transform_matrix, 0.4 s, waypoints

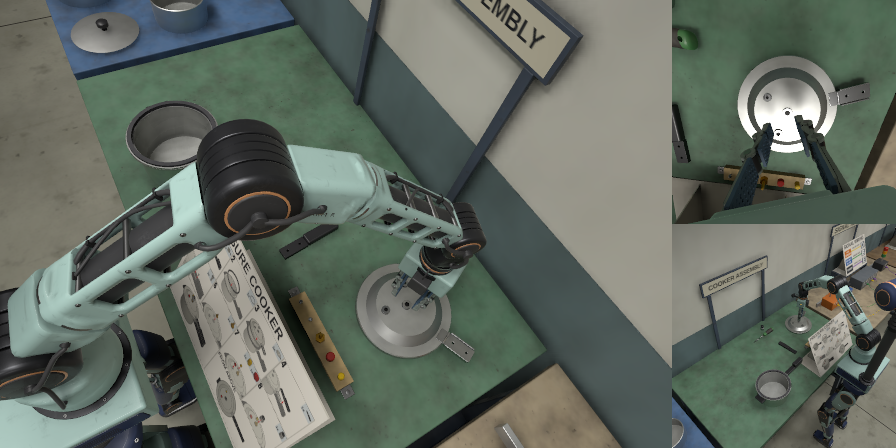R 604 -125 960, -1 1 -100, 40 -91 -1, 40. Base. Camera 246 -271 1767, 32 39 -86, 86 -49 10
matrix: 0.915 0.404 -0.008 0.604 0.404 -0.915 0.006 -0.125 -0.005 -0.009 -1.000 0.960; gripper: 0.040
base: 0.000 0.000 0.000

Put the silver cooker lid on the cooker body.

matrix: 0.918 0.396 -0.002 0.614 0.396 -0.918 0.000 -0.131 -0.002 -0.001 -1.000 0.914
